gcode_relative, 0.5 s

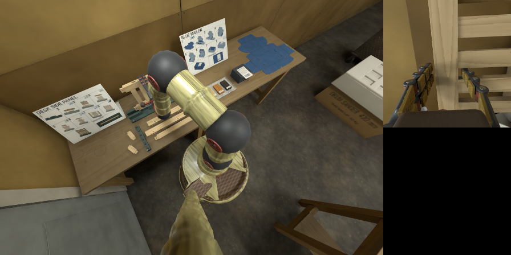R 690 13 296, 99 -11 0, 0 0 -100, 62. Base. Camera 22 155 955, 30 -25 -92, -63 -77 0

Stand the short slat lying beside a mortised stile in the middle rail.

G91 G1 X-18.1 Y1.7 Z0.8
